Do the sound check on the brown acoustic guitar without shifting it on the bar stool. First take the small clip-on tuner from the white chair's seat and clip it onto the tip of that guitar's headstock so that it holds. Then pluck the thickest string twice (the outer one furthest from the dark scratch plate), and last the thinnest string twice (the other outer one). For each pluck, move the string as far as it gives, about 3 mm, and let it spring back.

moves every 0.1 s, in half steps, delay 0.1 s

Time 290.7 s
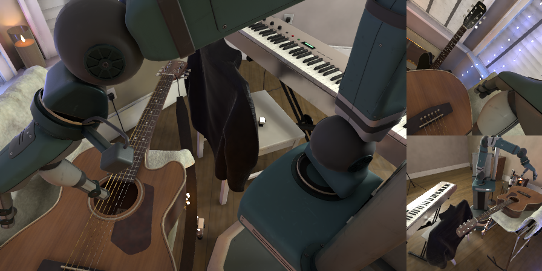C547 R453581291500600500405500469096t515488623i521606624m504606625e562510331

hold
Rm500498500
Ri498500500m500481499
Ri496500500m500456485
Ri495500500m501445462
Rm502459456
Ri498500500m502483469
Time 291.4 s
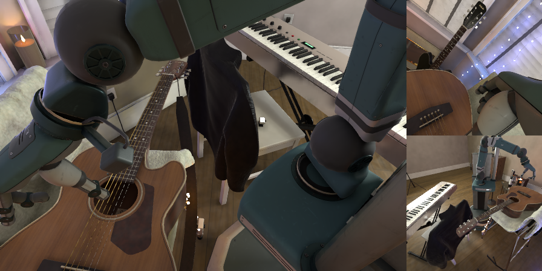C547 R453581291500600500405500469080t515488623i517606624m504561609e562510331

hold
Rm500499494
Rt500501500i500499500m500500496
R497500510500502500500t500511501i500489501m500500497
R492502525500506500500t500515501i500488501
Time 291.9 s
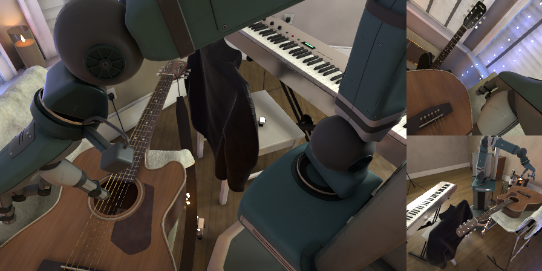C547 R453581292500600500405500469070t515489623i516604624m506544575e562510331

R486504544500510500500t500515501i500485501
R482504564502512501500t500513500i500488500
R478506585502516501500t500506500i500493500m500500499
R478506604502522501500t501518499i501482499m500500497
R480508617502524501500t500507500i500493500m500500499
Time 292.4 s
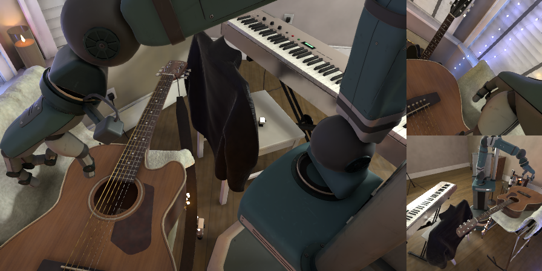C547 R449582306500600501402500480040t515509624i516584625m506544574e561510332

R485508623504524501500t500516498i500485498m500500498
R490508625504524501500t499493500i499508500m500500502
R495508624504524501500
R501508624504524501500
R507508626504524501500
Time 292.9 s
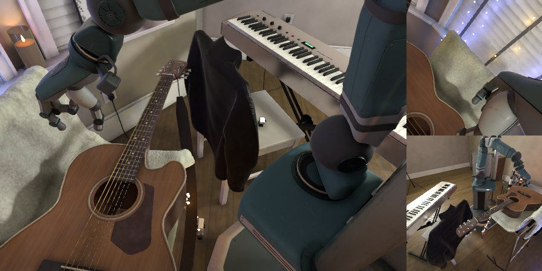C547 R446584336499600502400499501035t515513624i515581625m506544574e561510334

R515508626504524499500
R521508626504524499500
R526508624504524499500
R531508621502524501500
R538508621502524501500
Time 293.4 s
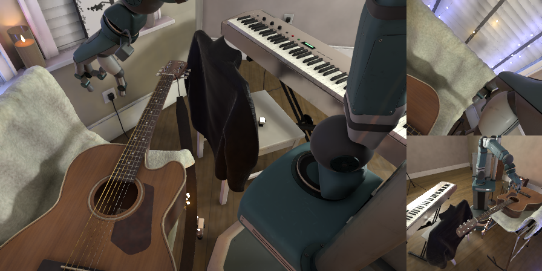C547 R450586366500600505402499522038t515510624i515583625m506544575e561510337

R543508618504524499500
R550508616504524499500
R554510615503524499500
R559510613503524499500
R562512610503524499500
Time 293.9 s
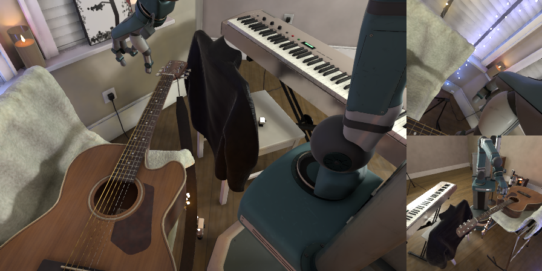C547 R461588394502600506409499542038t515510624i515583625m506544575e562510339

R565514606504524499500
R570516606504524499500
R575518603504524499500
R578518598503524499500
R581520595503524499500
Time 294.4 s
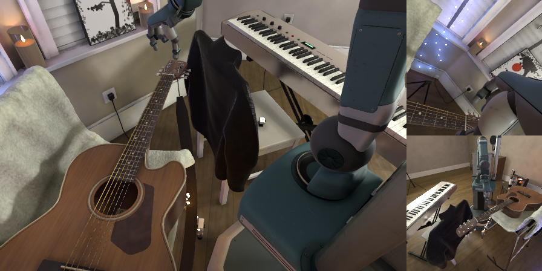C547 R478592419504600508420498560038t515510624i515583625m506544575e562511343

R585522591503522499500
R588526588504522499500
R591526583504522499500
R594528580503522499500
R596528576503522499500
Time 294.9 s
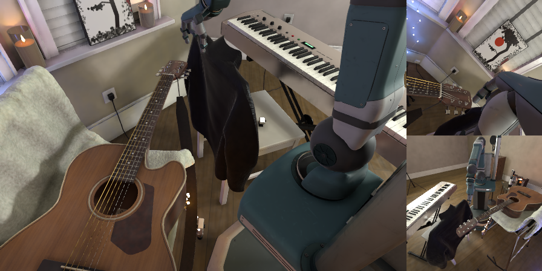C547 R498598440506599509434497575038t515510624i515583625m506544575e562511348

R599528571503522499500
R603528566503522497500
R607528561503522497500
R610530556503522497500
R612530550503522499500
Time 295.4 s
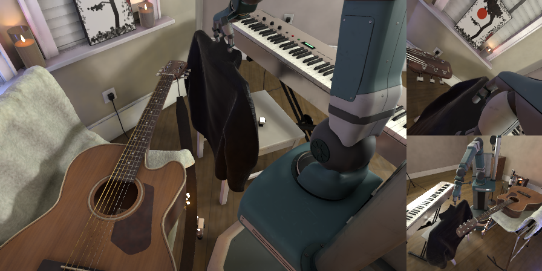C547 R523606456509599509450497587038t515510624i515583625m506544575e563513354

R614528544503522499500
R613532542503522497500
R611538539503520497500
R610546537503520497500
R606554535503518497500
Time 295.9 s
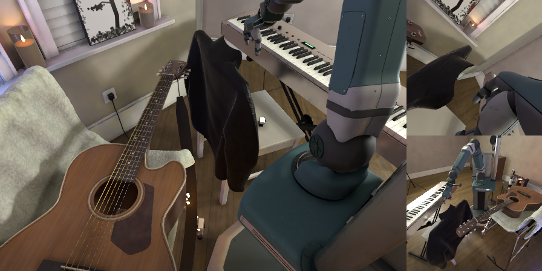C547 R550614467513599509467496594038t515510624i515583625m506544575e567514362

R598566535504516495500
R587576536504512495500
R575588536504510495500
R563596534506508495500
R549604530506504495500
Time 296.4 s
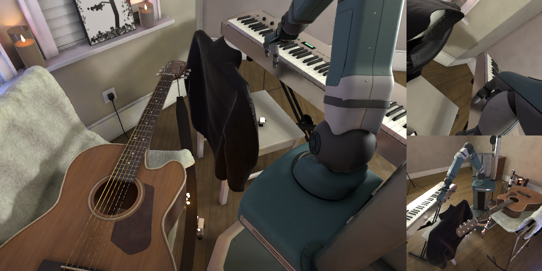C547 R572633475517598509479494598038t515510624i515583625m506544575e571521376

R534610525504502495500
R523616520504498495500
R514618515504498495500
R508618509506496495500
R506618502504496495500
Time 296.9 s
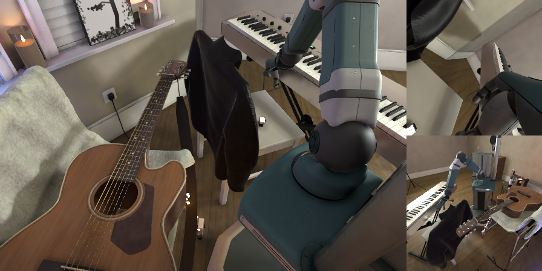C547 R579661481521597512479492597038t515510624i515583625m506544575e575537396

R506608495504496495500
R505594491
R503572490503498499500
R500550492503498499500
R499528496
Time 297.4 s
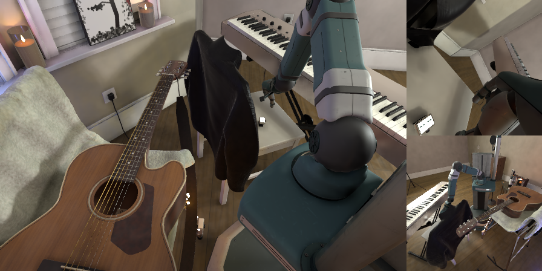C547 R580685480523596515476491597038t515510624i515583625m506544575e576555409

R501512498
hold
hold
R500500500
R499508502499504504500
R499520502498508508500
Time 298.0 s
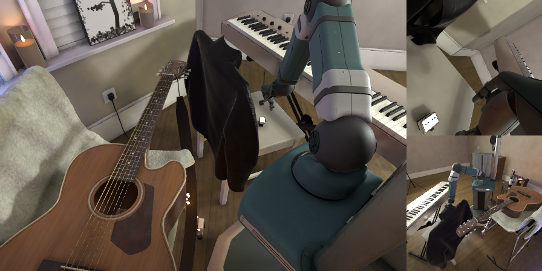C547 R580688479524596516476490597038t515510624i515583625m506544575e576558410

R499532502494514513500
R499542502493518517500
R501554504492522520500
R501562504489526522500
R499560502489526522500
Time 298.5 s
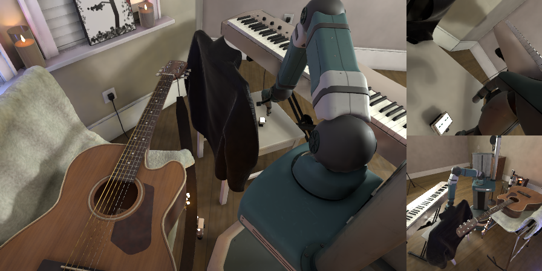C547 R580699480512599507492494599038t515510624i515583625m506544575e577565413

R500548500492522518500
R500536500494516513500
R500524500495512509500
R500512500
R500504500
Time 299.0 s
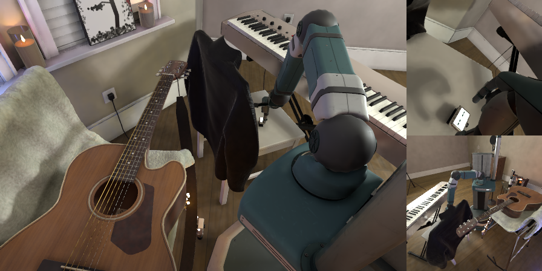C547 R579709480499600499509501600038t515510624i515583625m506544575e578575416

hold
hold
R500514500
R500528500
R500534500502500501500
R500530500
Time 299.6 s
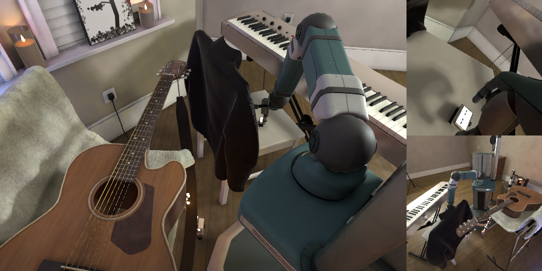C547 R579711480499600500509500600038t515510624i515583625m506544575e578578417

R501520498
hold
hold
hold
Rt500506500i500494500
hold
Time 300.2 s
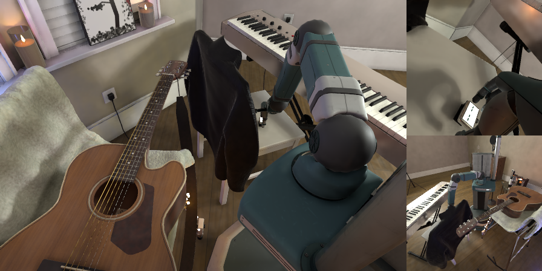C547 R579716480499600500509500600038t515510624i515583625m506544575e578582418

Rt500506500
Rt500504500i500495500
Rt500503500
Rt500503500i500496500
Rt501504500i500496500
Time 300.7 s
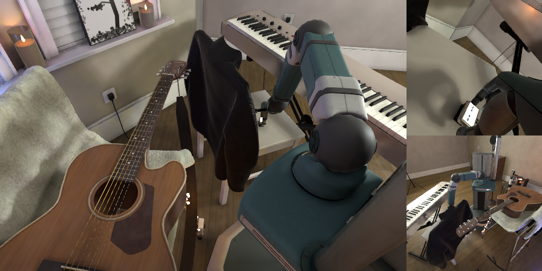C547 R579716480499600500509500600027t515518624i515575625m506544575e578582418

Ri500496500
Rt500502500i500498500
Rt500506499i500494499m500500498
Rt500510498i501491498m500500497
Ri501490498m500500497
Rt500511498i501489498m500500497
Rm500500497
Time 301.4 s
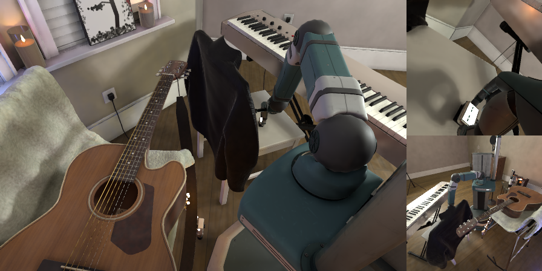C547 R579716480499600500509500600023t515520624i515572625m506544571e578582418

Rt501510498m500500497
Rm500500497
hold
R500500500499502502500t501509499i501491499m500500497
R500502500501506504500t500508499i501492499m500500497
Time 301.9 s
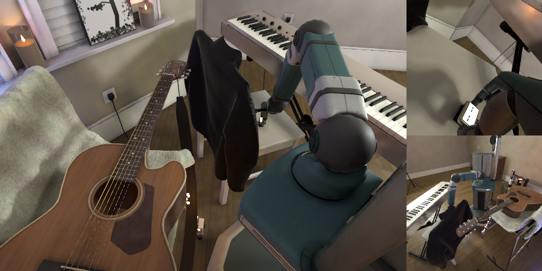C547 R579716480499600500509500600023t515520624i515572625m506544567e578582418

R502502501501512509500t500507499i501493499m500500497
R503502499503516511500m500501498
R504502499502522515500t501506499i501494499
R505502497502526520500
R505502497506530521500m500500501
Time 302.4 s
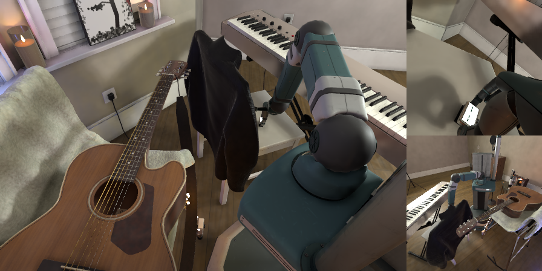C547 R579716480490599503523500597024t514520624i515572625m506545563e579582418

R505502497508530521500
R503504497508530521500i501495499m500500502
R503504497509530524500
R503502497512530523500i500495499
R504502495514528523500
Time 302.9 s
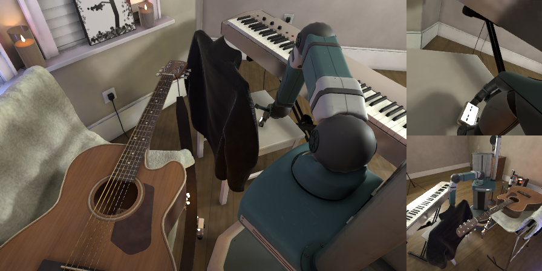C547 R580716480473595515548500588024t515520624i516573625m506545565e580583418

R504504495512526521500t501505500
R503504497511522518500
R501504498510516514500
R501502498507512511500
R501502498505508506500
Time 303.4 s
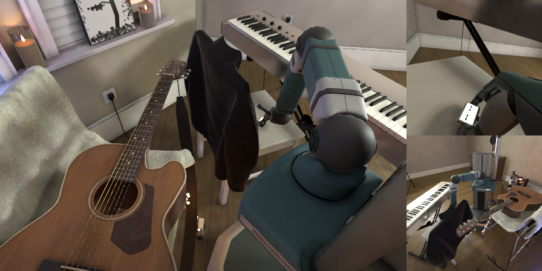C547 R580716479462587531564500577024t515520624i515573625m506545566e581586418

hold
hold
R499486502500500500500t500507499i501493499m500499501
R499468502t500512498i501488498m500499500
R500444506t501516497i502484497m500500499
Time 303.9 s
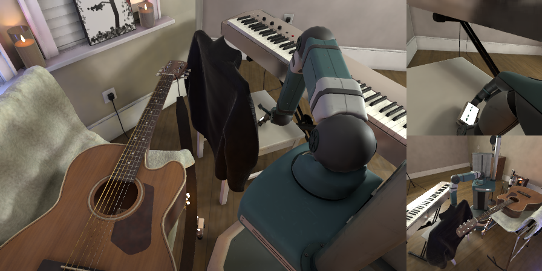C547 R580715479461586533565501576024t515520624i515572625m506544566e581586418

R500426508m500501498
R499406516t501517496i502484496m500501498
R497394522
R498388527497500501500m500500499
R495386528
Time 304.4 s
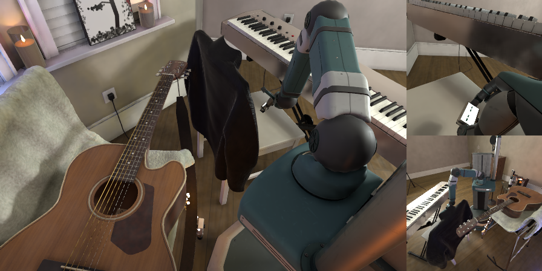C547 R580693483461586533565501576023t515520624i515571625m506545564e581568414

R495384528497500501500
R494386527497500501500
R493386523496500501500
R492386520496500501500
R491384514497500501500
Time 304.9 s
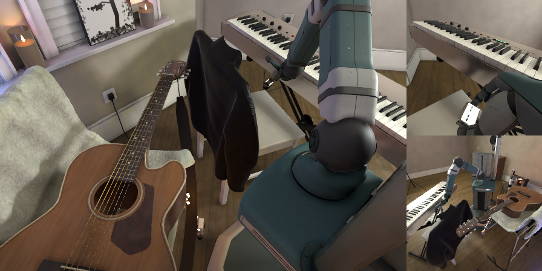C547 R579667489460586531565503576023t515520624i515571625m506545563e579547404

R490384512497500501500
R486384506497500503500
R480384502495498503500
R471388497495496503500
R463390497496494501500
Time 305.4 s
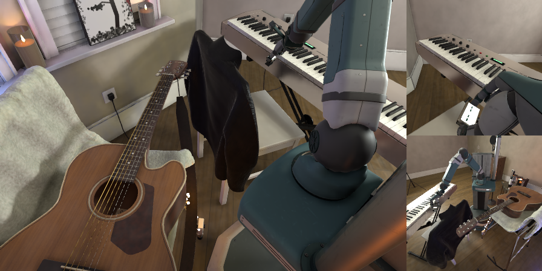C547 R575634491458587528565507576023t515520624i515571625m506545563e576530389

R451396497495494503500
R439402495495492503500
R422414494493490502500
R411426497493486502500
R399444502493486502500
